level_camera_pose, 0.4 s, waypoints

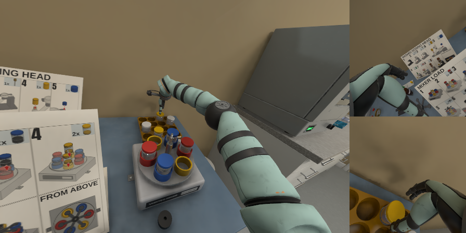R -21 323 632, 0 100 0, 0 0 100, 63, tips 13 1 105, 18 78 106, 3 77 105. L -389 -40 -18, 0 100 0, 60 0 -80, 81, tips 13 10 103, 18 -89 104, 3 -90 105. Base. Head -38 15. Camera 415, 10 49 87, 98 -19 0
R495581408500600500500500600063t500500500i500500500m500500500 L403490245500600500560500420081t500500500i500500500m500500500 B500500500 E500500

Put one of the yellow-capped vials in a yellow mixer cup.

R495584408499600500502500600054t500504500i500496500m500495500 B500501500
